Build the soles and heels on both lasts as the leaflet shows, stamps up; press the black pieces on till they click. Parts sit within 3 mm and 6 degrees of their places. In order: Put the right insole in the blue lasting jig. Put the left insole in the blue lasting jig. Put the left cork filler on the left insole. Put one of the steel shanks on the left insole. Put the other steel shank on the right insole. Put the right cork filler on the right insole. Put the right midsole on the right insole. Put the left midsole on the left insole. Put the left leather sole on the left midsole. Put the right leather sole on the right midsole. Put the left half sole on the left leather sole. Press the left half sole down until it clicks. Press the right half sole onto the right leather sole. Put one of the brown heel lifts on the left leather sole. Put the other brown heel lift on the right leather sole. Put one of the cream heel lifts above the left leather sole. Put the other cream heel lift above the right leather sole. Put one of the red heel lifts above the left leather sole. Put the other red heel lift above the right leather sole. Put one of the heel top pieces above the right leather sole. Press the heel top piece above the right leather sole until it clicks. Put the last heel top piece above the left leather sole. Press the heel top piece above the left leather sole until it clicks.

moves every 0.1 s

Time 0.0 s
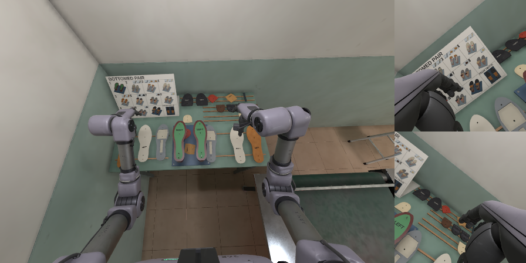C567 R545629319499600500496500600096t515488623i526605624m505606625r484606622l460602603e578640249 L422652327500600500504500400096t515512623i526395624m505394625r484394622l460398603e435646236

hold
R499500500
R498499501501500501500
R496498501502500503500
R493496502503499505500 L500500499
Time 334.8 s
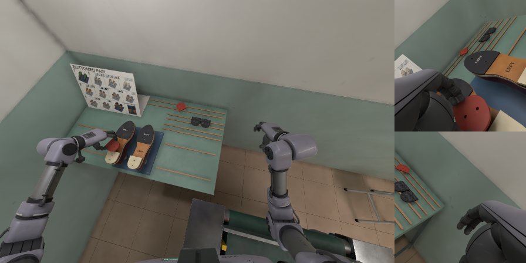C567 R575648307500600500496500600071t515504625i524589625m505589625r489540566l473538559e580649219 L384668305499600501439500421050t514483624i523420625m505417625r488457555l472460550e375616206

L532495481500534498500
L531495481500533499500
L532495480500534499500
L533496480499534499500
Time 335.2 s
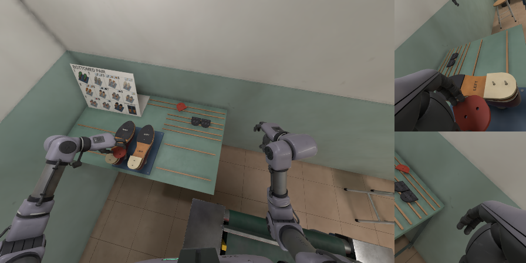C567 R575648307500600500496500600071t515504625i524589625m505589625r489540566l473538559e580649219 L397667297500600501409500458050t514483624i523420625m505417625r488457555l472460550e376617208

L533497481499534499500
L532498482500533499500
L530500483500531499500
L525503485500526499500
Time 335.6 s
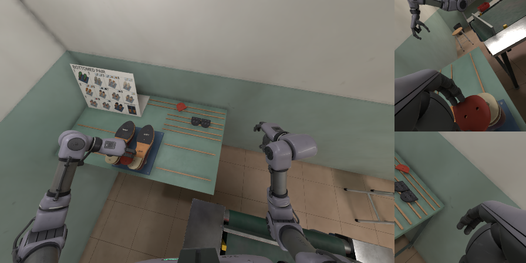C567 R575648307500600500496500600071t515504625i524589625m505589625r489540566l473538559e580649219 L410666288500600501400500504050t514483624i523420625m505417625r488457555l472460550e384626213

L518508490499518499500
L510511495499510500500
L504508498
L501503499500501500500
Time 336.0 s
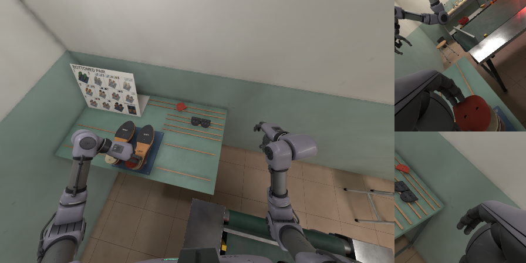C567 R575648307500600500496500600071t515504625i524589625m505589625r489540566l473538559e580649219 L416669286501600500402501521050t514483624i523420625m505417625r488457555l472460550e392633215

hold
hold
L499503500501499500500
L498507500501498500500
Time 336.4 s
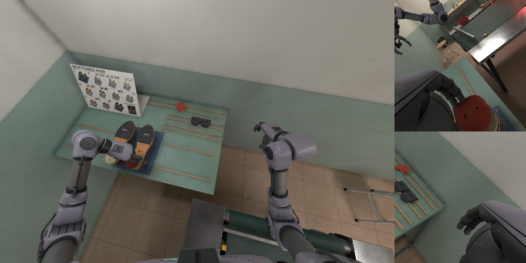C567 R575648307500600500496500600071t515504625i524589625m505589625r489540566l473538559e580649219 L415670285501600501402501521050t514483624i523420625m505417625r488457555l472460550e392633215

L498508500501498500500
L499507500
L500507500
L500507500
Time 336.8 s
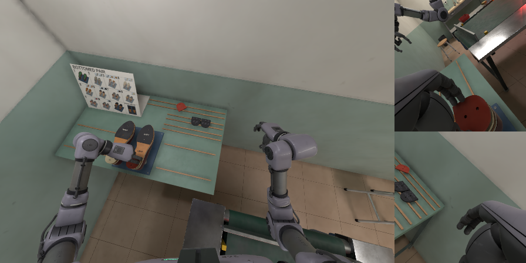C567 R575648307500600500496500600071t515504625i524589625m505589625r489540566l473538559e580649219 L415673285501600501402500520050t514483624i523420625m505417625r488457555l472460550e392634213

L500505500
hold
hold
hold
Lt502486498i500506500m500508499r500501501l500500501
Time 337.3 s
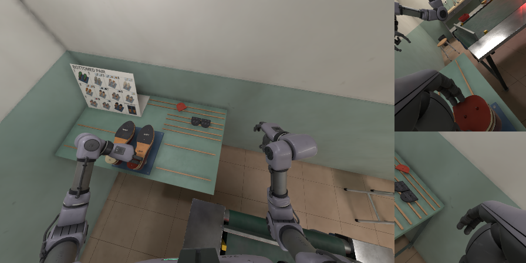C567 R575648307500600500496500600071t515504625i524589625m505589625r489540566l473538559e580649219 L415674285501600501402500519050t514483624i523420625m505417625r488457555l472460550e393634213

Lt502495499i500501500m500504499r500502504l500501504
Lt501505500i500496500m500499499r500502506l501502507
Lt501509500i501494500m500497500r500503508l500501506
Lt500510500r500502507l500501505
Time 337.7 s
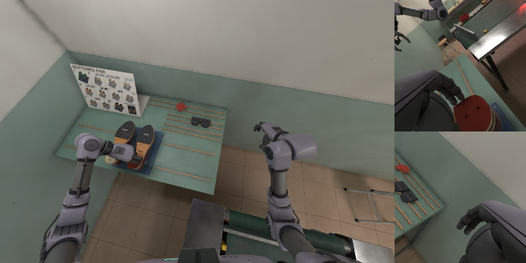C567 R575648307500600500496500600071t515504625i524589625m505589625r489540566l473538559e580649219 L415674285501600501402500520058t515489624i524416625m505415625r489460563l473462557e393634213

Lt500506500
Lt500502500
hold
L500498500
L500494500
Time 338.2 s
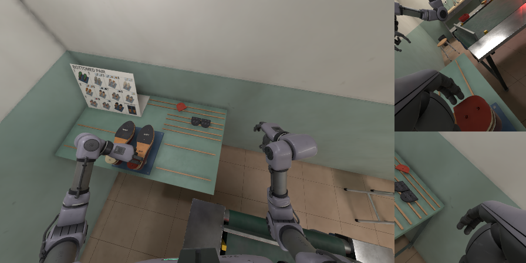C567 R575648307500600500496500600071t515504625i524589625m505589625r489540566l473538559e580649219 L415674285501600501402500520063t515493624i524415625m505414625r489460566l473462559e393634213

L500490500
L500488500
L501490500
hold
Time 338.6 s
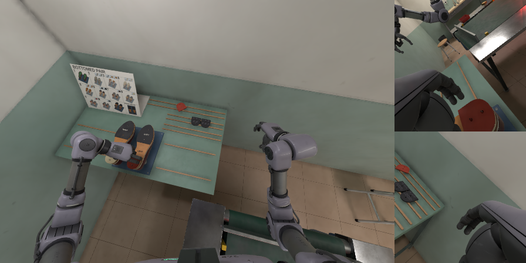C567 R575648307500600500496500600071t515504625i524589625m505589625r489540566l473538559e580649219 L415669285501600502402500520063t515493624i524415625m505414625r489460566l473462559e390632213

L500499500
hold
hold
L501497502500494499500
L502494505500486499500
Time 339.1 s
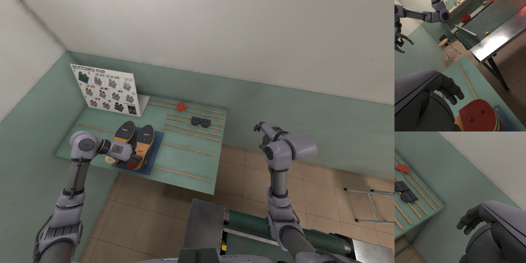C567 R575648307500600500496500600071t515504625i524589625m505589625r489540566l473538559e580649219 L415669285501600502402501519063t515493624i524415625m505414625r489460566l473462559e389631213

L502491507500477500500
L502489508499471500500
L503487509499468500500
L503486510500467500500
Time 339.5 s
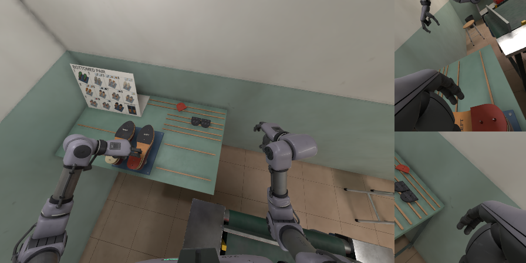C567 R575648307500600500496500600071t515504625i524589625m505589625r489540566l473538559e580649219 L416664289500600500402500478063t515493624i524414625m505414625r489460566l473462559e383625207

L504487510501467499500
L504487510501466499500
L503487510500467500500
L504486510500467500500
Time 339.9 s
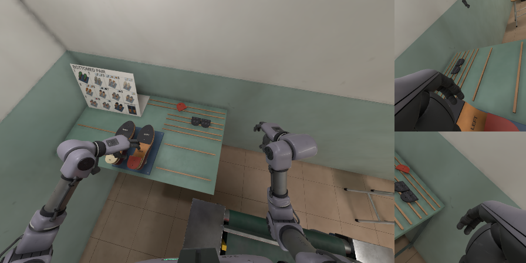C567 R575648307500600500496500600071t515504625i524589625m505589625r489540566l473538559e580649219 L417659293500600501424501436063t515493624i524414625m505414625r489460566l473462559e379622201

L504487510500467500500
L504487510500466500500
L504487510500466500500
L504487510500467500500
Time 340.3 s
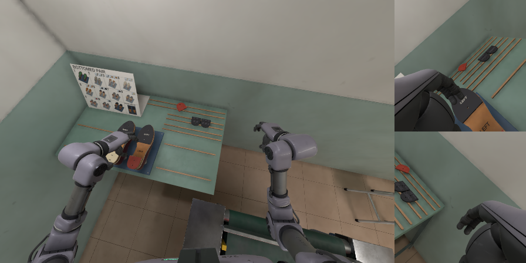C567 R575648307500600500496500600071t515504625i524589625m505589625r489540566l473538559e580649219 L419653297501600501462501407063t515493624i524414625m505414625r489460566l473462559e393634201

L503488509499471501500
L502489508499474501500
L502493505499481501500
L501496503499487501500
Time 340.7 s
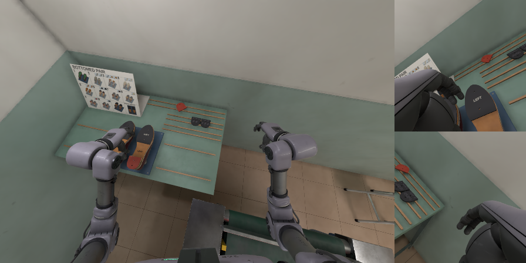C567 R575648307500600500496500600071t515504625i524589625m505589625r489540566l473538559e580649219 L420649301501600501498501400063t515493624i524414625m505414625r489460566l473462559e417648210

L501498501
hold
L500500500500500500500
hold
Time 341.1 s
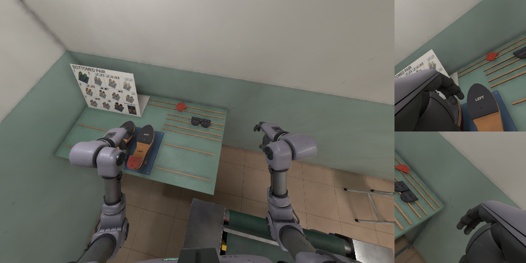C567 R575648307500600500496500600071t515504625i524589625m505589625r489540566l473538559e580649219 L420648301500600500504500400063t515493624i524414625m505414625r489460566l473462559e422649213

hold
B501501501
B504505506
B510514517
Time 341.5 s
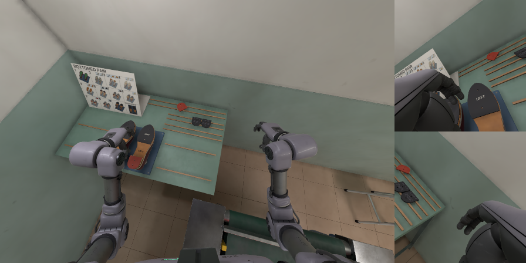C567 R575648307500600500496500600071t515504625i524589625m505589625r489540566l473538559e580649219 L420648301500600500504500400063t515493624i524414625m505414625r489460566l473462559e422649213

B518524531
B524534544
B530542554
B534548561
